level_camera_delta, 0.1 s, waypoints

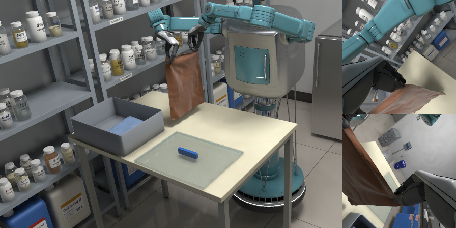R -77 604 1798, -24 93 -28, 76 0 -64, 0, tips 12 43 124, 21 48 125, 2 49 125. L 54 610 1952, -13 98 -17, 77 0 -64, 0, tips 12 -44 124, 22 -50 126, 4 -48 125. Base. Camera 953, -5 44 90, 99 12 0

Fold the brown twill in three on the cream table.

R484504512499500500500t506531485i497480490m503490494 L486504514500501500500t506471486i497521490m501509495 B500500500
